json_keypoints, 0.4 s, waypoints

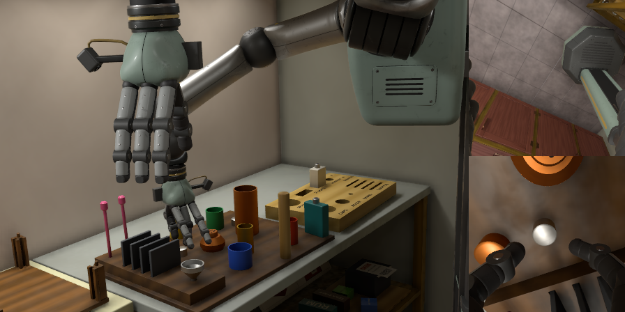R 564 -191 62, -3 3 -100, -72 70 4, 40, tips 0 -30 145, 23 102 130, 0 28 146, -23 102 130. L 334 450 432, 0 0 -100, 0 -100 0, 126, tips 0 76 145, 23 -74 147, 0 -74 147, -23 -74 147. Base. Camera 70 1122 599, 25 -94 -24, -97 -24 -5
{"right": {"points": [567.6, -193.8, 182.2, 585.3, -211.7, 61.1, 542.2, -169.9, 63.5], "thumb": [0.0, -29.6, 144.6], "index": [23.0, 102.1, 129.6], "middle": [0.0, 28.2, 146.3], "ring": [-23.0, 102.1, 129.6]}, "left": {"points": [334.3, 450.7, 551.9, 334.0, 377.4, 432.0, 334.0, 523.5, 431.7], "thumb": [0.0, 75.7, 144.9], "index": [23.0, -74.1, 146.5], "middle": [0.0, -74.1, 146.5], "ring": [-23.0, -74.1, 146.5]}, "base": [0.0, 0.0, 0.000]}

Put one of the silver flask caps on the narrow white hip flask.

{"right": {"points": [565.9, -194.8, 152.0, 584.5, -213.6, 31.1, 541.0, -171.5, 33.1], "thumb": [0.0, -29.8, 144.5], "index": [23.0, 102.3, 129.3], "middle": [0.0, 28.4, 146.3], "ring": [-23.0, 102.3, 129.3]}, "left": {"points": [334.0, 450.4, 552.0, 333.9, 377.2, 432.1, 333.8, 523.3, 431.9]}}
